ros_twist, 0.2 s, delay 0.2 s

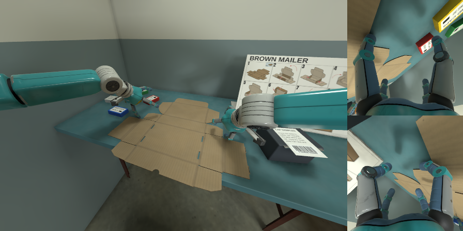R 580 -41 822, 69 14 -71, -21 98 -1, 75, tips 0 -44 123, 46 0 123, 0 44 123, -44 0 123. L 586 345 843, 69 -9 -72, 13 99 1, 126, tips 0 73 123, 77 0 121, 0 -73 123, -73 0 123. Base. Head 21 35. Camera 159 31 1116, 77 29 -57, 35 -94 0

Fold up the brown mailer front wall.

right_twist: {linear: {x: -0.214, y: 0.022, z: 0.009}, angular: {x: 0.47, y: 0.34, z: -0.45}}
right_gripper: {position: 0.074}
right_thumb: {thumb_x: 0.000, thumb_y: 0.000, thumb_z: 0.000}
right_index: {index_x: -0.049, index_y: 0.000, index_z: 0.003}
right_middle: {middle_x: 0.000, middle_y: 0.000, middle_z: 0.000}
right_ring: {ring_x: 0.000, ring_y: 0.000, ring_z: 0.000}
left_twist: {linear: {x: -0.083, y: -0.174, z: -0.039}, angular: {x: 0.03, y: 0.82, z: 0.13}}
left_gripper: {position: 0.126}
left_thumb: {thumb_x: 0.000, thumb_y: 0.000, thumb_z: 0.000}
left_index: {index_x: -0.033, index_y: 0.000, index_z: 0.014}
left_middle: {middle_x: 0.000, middle_y: 0.000, middle_z: 0.000}
left_ring: {ring_x: 0.000, ring_y: 0.000, ring_z: 0.000}
cmd_vel: {linear: {x: 0.000, y: 0.000}, angular: {z: 0.00}}
head: {pan: 0.00, tilt: 0.00}
